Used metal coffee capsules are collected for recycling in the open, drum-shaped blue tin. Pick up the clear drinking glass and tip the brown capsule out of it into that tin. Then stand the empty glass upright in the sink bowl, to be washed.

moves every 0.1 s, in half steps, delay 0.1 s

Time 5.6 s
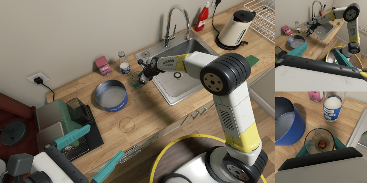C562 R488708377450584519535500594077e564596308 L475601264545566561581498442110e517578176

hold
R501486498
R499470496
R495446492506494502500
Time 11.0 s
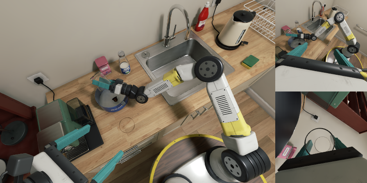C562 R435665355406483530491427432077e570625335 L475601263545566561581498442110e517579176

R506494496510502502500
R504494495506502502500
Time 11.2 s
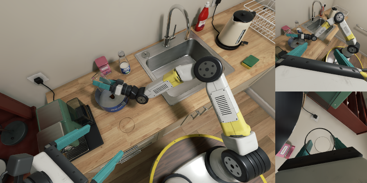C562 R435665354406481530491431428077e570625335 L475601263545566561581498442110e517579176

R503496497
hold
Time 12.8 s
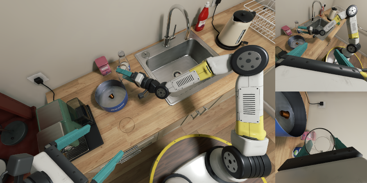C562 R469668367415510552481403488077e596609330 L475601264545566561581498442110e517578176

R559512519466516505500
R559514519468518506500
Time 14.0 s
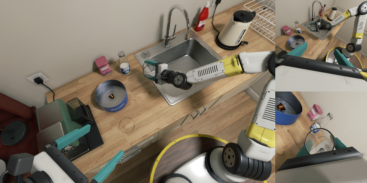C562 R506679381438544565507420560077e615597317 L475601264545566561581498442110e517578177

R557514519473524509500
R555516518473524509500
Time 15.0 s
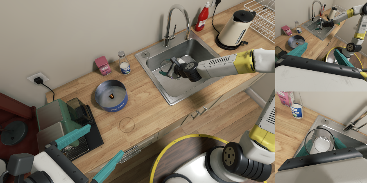C562 R535691391461566564554461574077e619591309 L475601264544566561581498442110e517578177

R536526511480530510500
R533528510480530510500e495510515
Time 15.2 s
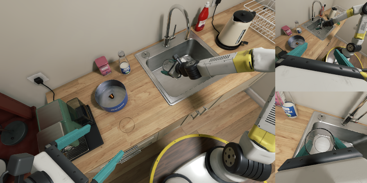C562 R539693393465570562564470570077e617590309 L475601264544566561581498442110e517578177

R531530509480530510500
R525530507481530510500
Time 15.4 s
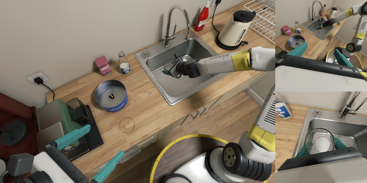C562 R542697394470574560573478565077e617591310 L475601264544566561581498442110e517578176

R519532507481530510500
R519540507482530508500
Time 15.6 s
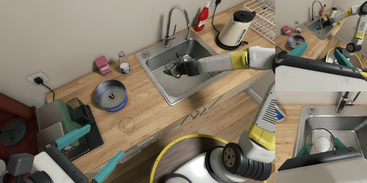C562 R545701395473577558581485557077e617592312 L475601264544566561581498442110e517578176

R516546508482530508500
R512564509482530508500
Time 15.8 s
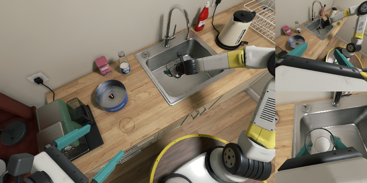C562 R546706396477580555587492548077e616595315 L475601264544566561581498442110e517578176

R509580512485528507500
R502594511492518504500
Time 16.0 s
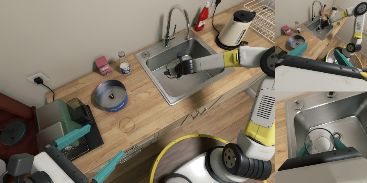C562 R547714397481584552593498538077e615599320 L475601264544566561581498442110e517578176

R499600508497506501500e497576563
R498596506
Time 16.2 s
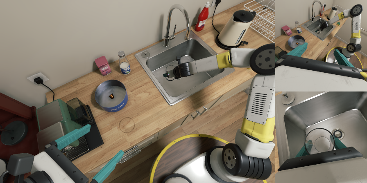C562 R547725399483585550594499533077e613606326 L475601264544566561581498442110e517578176

R499590504
R499574502
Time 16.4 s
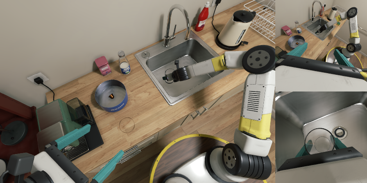C562 R547736400483585550595500533077e614615333 L475601264544566561581498442110e517578176

R500556500
R501538498
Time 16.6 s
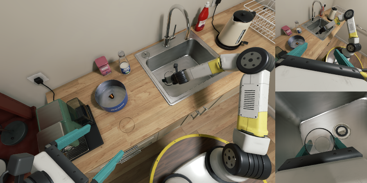C562 R547744400483585550594500533077e614622337 L475601264544566561581498442110e517579176

R501522498
R501508498
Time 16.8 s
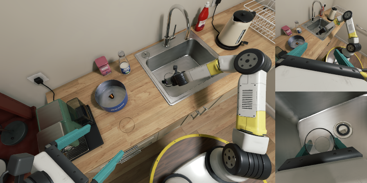C562 R547748400483585550594500533077e614626339 L475601264544566561581498442110e517579176

hold
hold
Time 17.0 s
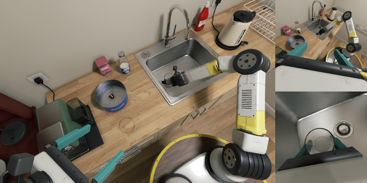C562 R547749400483585550594500533077e614628340 L475601264544566561581498442110e517579176

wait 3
R499498497
hold
hold
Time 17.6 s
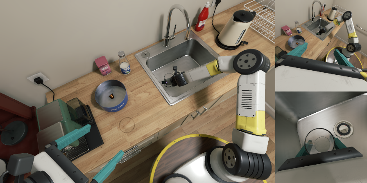C562 R547749400483585550594500533077e614628340 L475601264544566561581498442110e517578176

hold
R501498498
R501504498
R503508499
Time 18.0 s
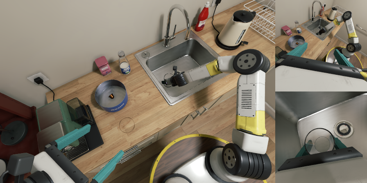C562 R547749400483585550594500533077e614628340 L475601264544566561581498442110e517578176

R503508499
R501508498
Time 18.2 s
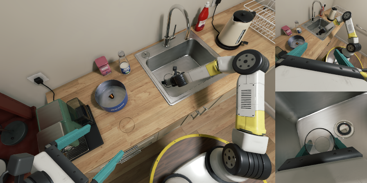C562 R547750400483585550594500533077e614629340 L475601264544566561581498442110e517578176

R501496498
hold
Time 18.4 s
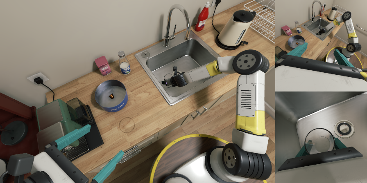C562 R547750400482584551594500533077e614629340 L475601263544566561581498442110e517578176

R501498498
R501498496
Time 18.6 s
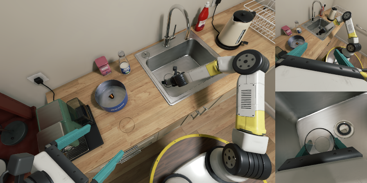C562 R547750400483585550594500533077e614629340 L475601264544566561581498442110e517578177

hold
hold
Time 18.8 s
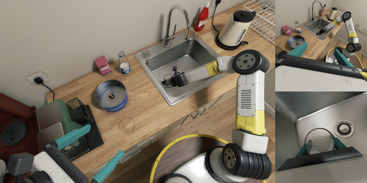C562 R547750400483585550594500533077e614629340 L475601264544566561581498442110e517578176

R501498498500500500533
hold
hold
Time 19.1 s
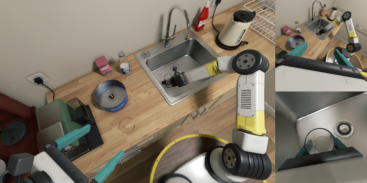C562 R547750400483585550594500533077e614629340 L475601264544566561581498442110e517578176

hold
hold
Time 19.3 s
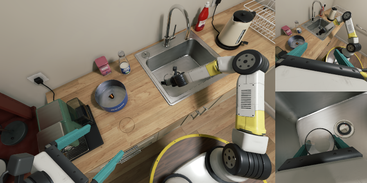C562 R547750400483585550594500533098e614629340 L475601264544566561581498442110e517578176

hold
R501496496
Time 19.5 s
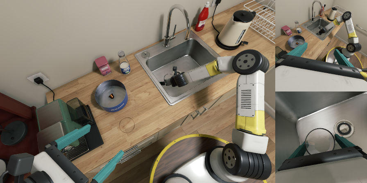C562 R547750400483585550594500533110e614629340 L475601264544566561581498442110e517578176

R503484492
R507468488
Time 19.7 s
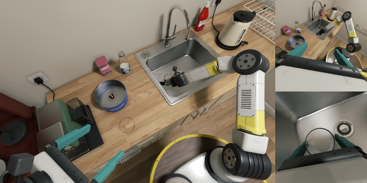C562 R547750400483585550594500533110e614628340 L475601264544566561581498442110e517578176

R511442476
R512420466
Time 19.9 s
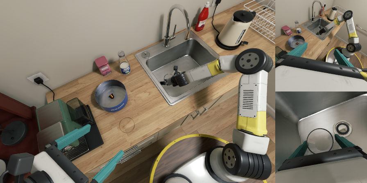C562 R548745398483585550594500533110e614625339 L475601264545566561581498442110e517578176

R512406460
R513400458
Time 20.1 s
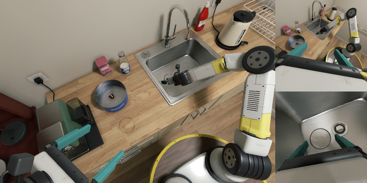C562 R549736394483584551594500533110e615617334 L475601264545566561581498442110e517578176

R514398456e506412425
R516398455
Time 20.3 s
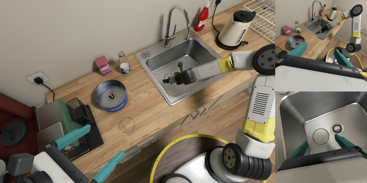C562 R550724390483584551594500533110e616607326 L475601264545566561581498442110e517578176

R516400455
R514402456
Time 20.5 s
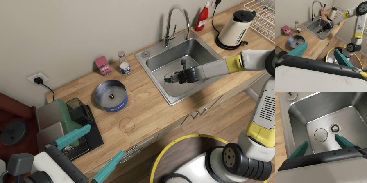C562 R552713385483584551594500533110e617597317 L475601264545566561581498442110e517578177

R512414462
R512432468
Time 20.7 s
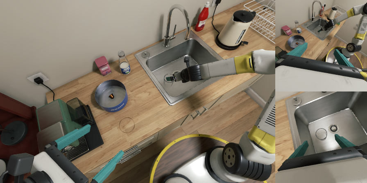C562 R554703380483584551594500533110e616588306 L475601264545566561581498442110e517578177

R508452477
R505472485
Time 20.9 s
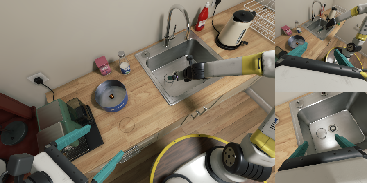C562 R555696377483584551594500533110e616583298 L475601264545566561581498442110e517578177

R503488492
hold
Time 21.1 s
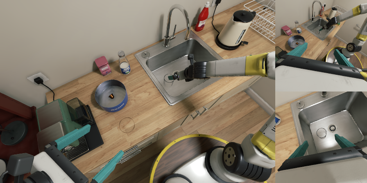C562 R555694376483585550594500533110e616581294 L475601264545566561581498442110e517578177

hold
hold
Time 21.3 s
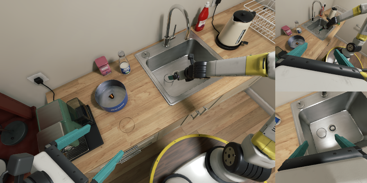C562 R555694376483585550594500533110e616581294 L475601264545566561581498442110e517578177

hold
hold
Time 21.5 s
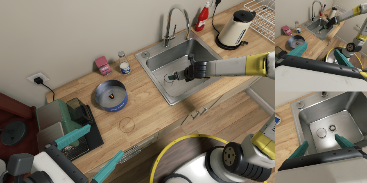C562 R555694376483585550594500533110e616581294 L475601264545566561581498442110e517578177

hold
hold
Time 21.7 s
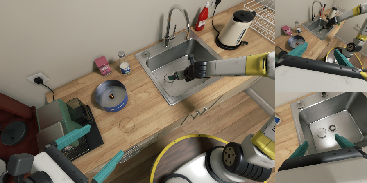C562 R555694376483585550594500533110e616581294 L475601264545566561581498442110e517578177

hold
hold
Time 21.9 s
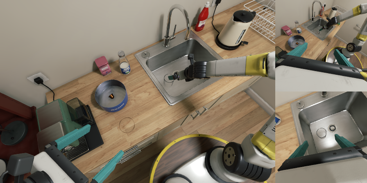C562 R555694376483585550594500533110e616581294 L475601264545566561581498442110e517578177

done
